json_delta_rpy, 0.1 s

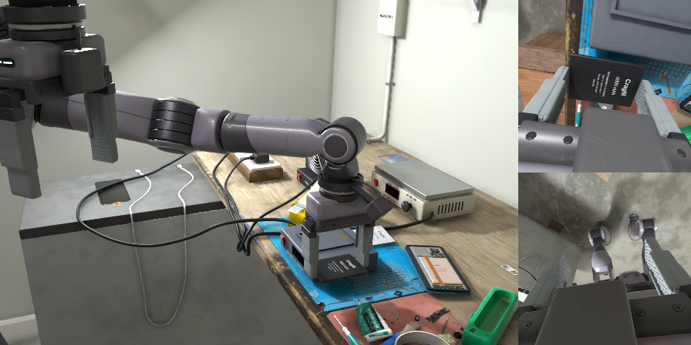R 398 66 326, 0 0 -100, 0 -100 0, 94. L 580 424 65, 2 0 -100, 71 70 1, 83. Camera 769 -274 497, -40 84 -36, 90 43 0

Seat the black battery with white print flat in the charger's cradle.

{"left": {"position": {"x": -7.6, "y": 18.2, "z": 1.6}, "rotation": {"roll": 0.2, "pitch": 0.0, "yaw": 0.3}, "grip": 0.86}}
